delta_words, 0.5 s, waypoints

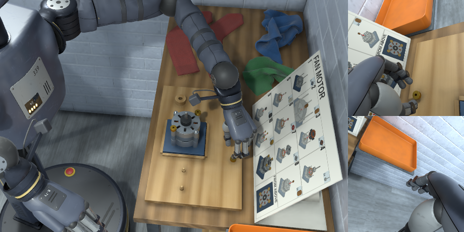R -196 771 353, 0 100 0, 92 0 -38, 96, tips 15 -12 123, 21 106 124, 4 106 125, -13 107 122, -28 104 102. L 168 977 674, 0 100 0, -45 0 89, 29, tips 15 -25 124, 24 -68 125, 6 -68 125, -10 -40 66, -21 -39 59. Camera 1049, 0 78 63, 100 0 0

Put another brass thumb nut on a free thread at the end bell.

R right 0 L right 7 down 18 near 2 ccw 3 open 1t500500500m500500500r500500500l500500500
